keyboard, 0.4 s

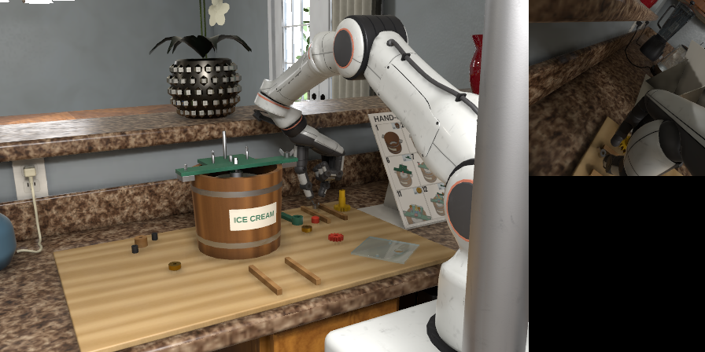R 127 369 1330, 0 100 1, 86 0 51, 6, tips 21 47 177, 22 86 178, 9 62 106, -14 57 94, -31 56 85. Base. Camera 430, -1 24 97, 100 3 0

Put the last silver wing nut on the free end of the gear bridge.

> a3 f5 w8 x1
